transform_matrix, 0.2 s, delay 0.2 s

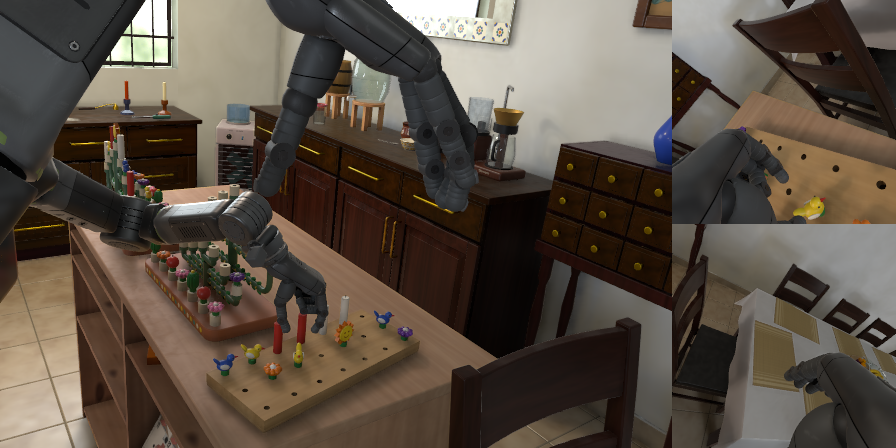R 440 -320 534, 0 0 -100, 100 0 0, 96, tips 15 -12 123, 21 106 124, 4 106 125, -13 107 122, -28 104 102. L 493 225 110, 0 0 -100, -100 5 0, 21, tips 15 -22 124, 15 -72 126, 6 -44 74, -10 -41 66, -21 -39 59. Base. Camera 352 -688 637, 19 92 -34, 98 -17 8
right matrix: -0.001 1.000 -0.005 0.440 1.000 0.001 -0.001 -0.320 -0.001 -0.005 -1.000 0.534; gripper: 0.096; thumb: 0.015 -0.012 0.123; index: 0.021 0.106 0.124; middle: 0.004 0.106 0.125; ring: -0.013 0.107 0.122; little: -0.028 0.104 0.102
left matrix: -0.052 -0.999 -0.002 0.493 -0.999 0.052 0.003 0.225 -0.003 0.003 -1.000 0.110; gripper: 0.021; thumb: 0.015 -0.022 0.124; index: 0.015 -0.072 0.126; middle: 0.006 -0.044 0.074; ring: -0.010 -0.041 0.066; little: -0.021 -0.039 0.059
base: 0.000 0.000 0.000

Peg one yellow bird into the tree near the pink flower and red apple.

left matrix: -0.052 -0.999 -0.003 0.493 -0.999 0.052 0.003 0.226 -0.003 0.003 -1.000 0.086; gripper: 0.022; thumb: 0.016 -0.022 0.124; middle: 0.006 -0.043 0.074; little: -0.021 -0.040 0.060
